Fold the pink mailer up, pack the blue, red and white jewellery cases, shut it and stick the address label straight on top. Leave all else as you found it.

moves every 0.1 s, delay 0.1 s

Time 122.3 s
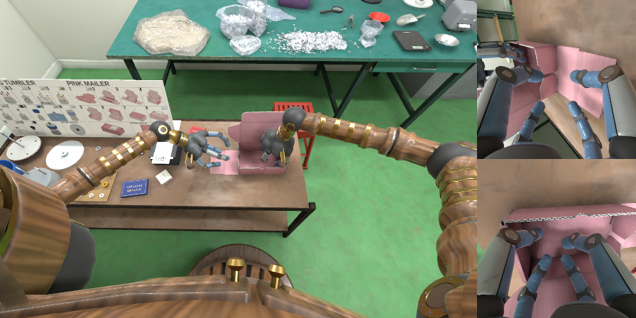C559 R537697374485598512431481570058t500453683i530500679m500530678r470500679e633606309 L476699375577564501456554428069t500544678i544500678m500456678r457500678e362634289

R525485502496500495500t500511497e506483503 L479503499500501505500t500504502i504500502m500497502r496500502
R531495502494500494500e503484505 L487506499500500505500
R533500503494499493500 L490507500500500504500
R530503502495499493500 L493507499500500504500t500501500
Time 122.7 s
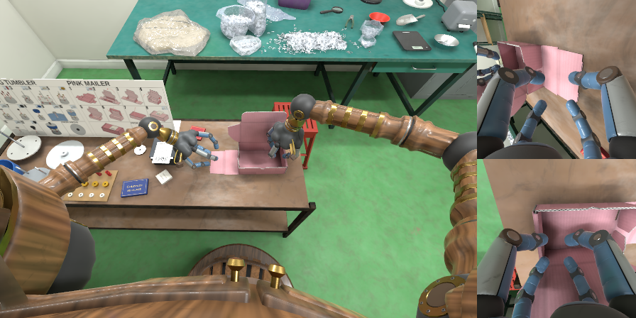C559 R550692375494600504429492570049t500466679i534500679m500534679r466500679e635599310 L467702375572570501452550428069t500544679i544500678m500456679r457500679e359630289

R523506501496500494500 L495507498500500504500
R515509500497500496500 L497507499500500503500r499500500
R508512500 L499507500500500503500
R504511500 L500505499
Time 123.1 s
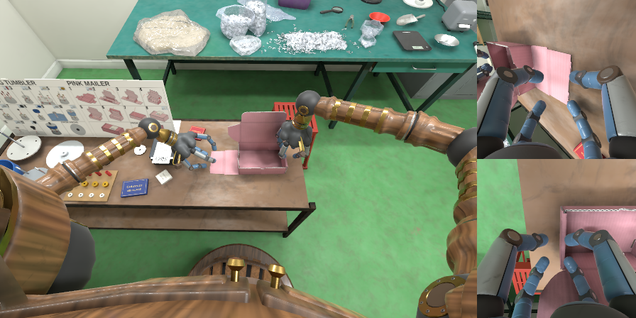C559 R557695376499600500428500570048t500466679i534500679m500534679r466500679e635599311 L465705375569573501450548428069t500545679i545500679m500456679r456500679e359630291

R506508499 L500502499500500502500
R507508499
R506507499i501501502m500501502
R504507499i501502502m501502502 L501500500
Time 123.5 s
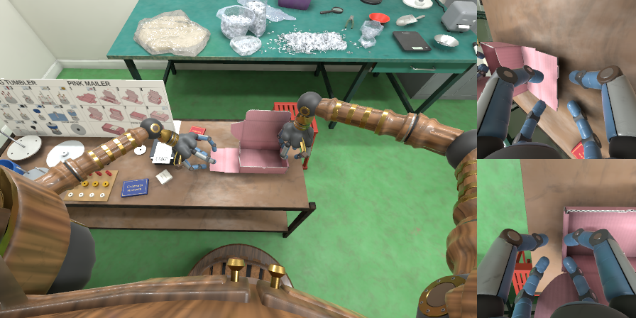C559 R559696376499600500428499570047t500466679i533498677m499532677r466500679e636599310 L465706375567574500449547428069t500545679i545500679m500456679r455500679e359629292

hold
Ri502503502m501503502
Rm501503503
Ri502504502
